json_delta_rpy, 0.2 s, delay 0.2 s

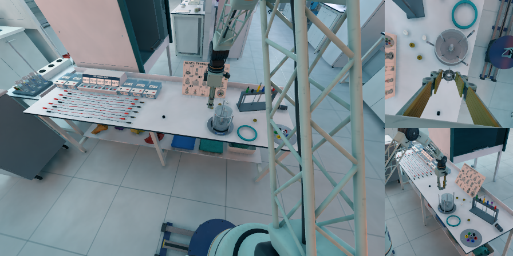R 804 232 234, 1 2 -100, -100 -4 -1, 45. Base. Camera 55 224 865, 62 11 -78, 18 -98 0

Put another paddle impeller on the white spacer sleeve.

{"arm": {"position": {"x": 1.5, "y": -33.9, "z": 0.4}, "grip": 0.16}}
